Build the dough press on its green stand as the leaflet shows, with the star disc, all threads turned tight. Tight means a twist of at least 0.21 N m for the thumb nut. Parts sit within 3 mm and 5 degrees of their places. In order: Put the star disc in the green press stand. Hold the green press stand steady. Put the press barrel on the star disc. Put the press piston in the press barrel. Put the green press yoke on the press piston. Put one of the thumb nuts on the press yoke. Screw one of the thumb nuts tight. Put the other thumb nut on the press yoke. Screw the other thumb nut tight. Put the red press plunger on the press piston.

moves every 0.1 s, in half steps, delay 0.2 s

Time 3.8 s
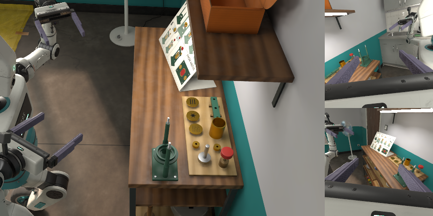C547 R441701415544527586588507453128e415753331 L424702523548516414413500451128e384766587

hold
R500496500 L500496500
R500488500e500488500 L500488500e500488500
R500476500e500476500 L500476500e502478499
R500466500e500466500 L500466500e502466499
R500456500e500456500 L500458500e498456501
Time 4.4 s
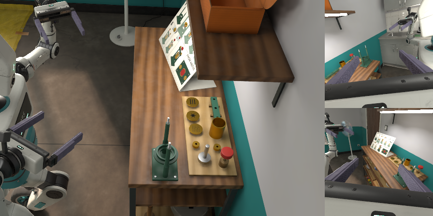C547 R441698415544527586588507453128e416750331 L424699523548516414413500451128e383763587

R500448500e503448501 L500448500e496448505
R500454500e503454501 L500452500e497452504
R500464500e500464500 L500464500e500464500
R500464500e500464500 L500464500e500466500
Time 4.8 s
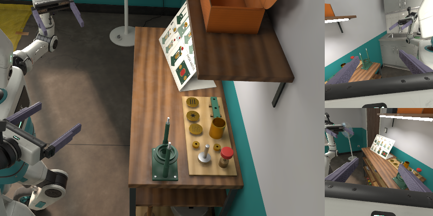C547 R441688415544527586588507453128e416742331 L424690523548516414413500451128e383755587

R500466500e499468498 L500468500e502468499
R500468500e500468500 L500468500e500468500
R500468500e500468500 L500466500e500468500
R500466500e500466500 L500466500e500466500
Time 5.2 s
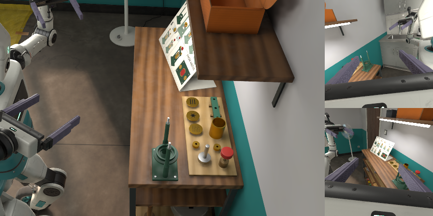C547 R441680415544527586588507453128e416733331 L424682523548516414413500451128e383747588

R500470500e497470499 L500470500e501470497
R500464500e500464500 L500464500e499464498
R500456500e500458500 L500458500e500458500
R500458500e500460500 L500460500e502460499
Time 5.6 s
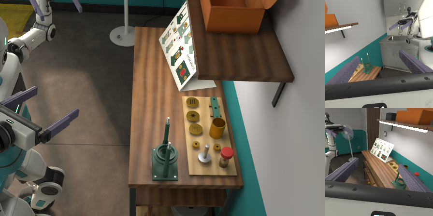C547 R441672415544527586588507453128e416724331 L424673523548516414413500451128e383737587

R500460500e500460500 L500460500e502460499
R500460500e500460500 L500460500e500460500
R500460500e500460500 L500460500e500460500
R500466500e497466499 L500464500e502466499
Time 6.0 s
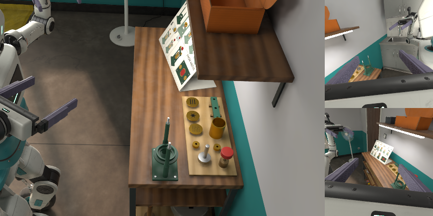C547 R441662415544527586588507453128e416714331 L424664523548516414413500451128e383728587

R500476500e495476498 L500474500e504476495
R500486500 L500486500e504488495
hold
hold
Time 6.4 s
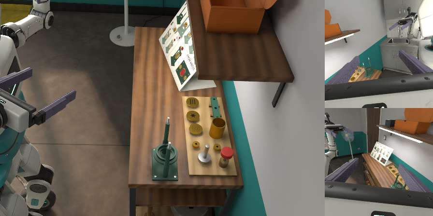C547 R441657415544527586588507453128e415709331 L424658523548516414413500451128e383723587

hold
hold
hold
L500500500 B503500497
B513500486
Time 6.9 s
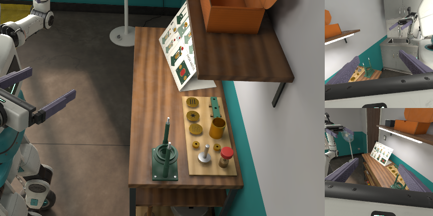C547 R441657415544527586588507453128e415709330 L424658523548516414413500451128e384722587

B527499472
L510502497 B540499459
R507502496 B549498449
B556497441
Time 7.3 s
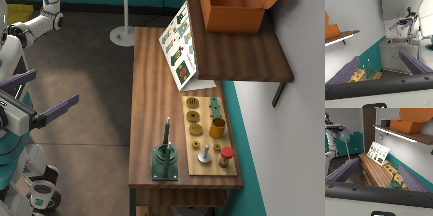C547 R446656410549527583585507447128e416709328 L436658519543516411410500457128e395722585

B559496437
B559496438
B555497442
B547498450
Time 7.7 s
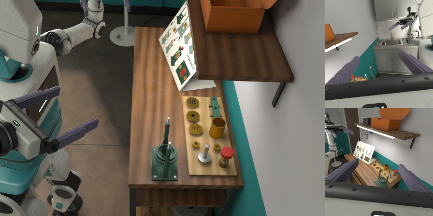C547 R463657392564527572574507433128e417709318 L473659501526516405403500474128e442722575

B537499460
B525499473
B512499487
R497500504
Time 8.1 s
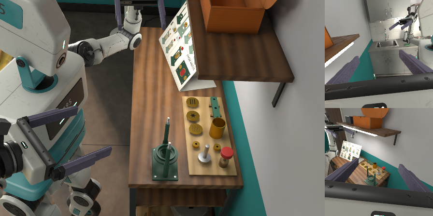C547 R473657376573527563563507423128e416709309 L499659483511516402401500489128e482722559

R496498505 L494498505
hold
hold
hold
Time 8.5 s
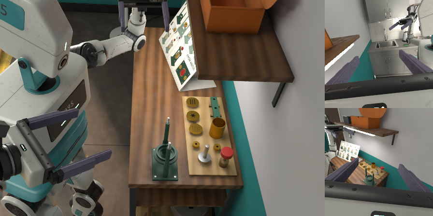C547 R473656375574527562562507422128e416709307 L499658482510516402401500490128e487722556

hold
hold
hold
L517532498508500503460
L536566495517498503460
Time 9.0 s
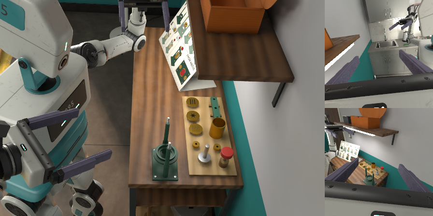C547 R473656375574527562562507422128e416709307 L500658482510516402401500489128e487722556

L546584494522498504460
L550592497523498506500
L550594497522496504500
L550594497521496502467
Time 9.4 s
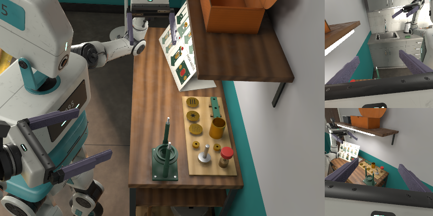C547 R473657375574527562562507422128e416709307 L509676481510531405401498489109e487728553

L548596498520498503500
L547594500521498505500e479524502
L544590502522496504500e470500520
L539584505527496504500
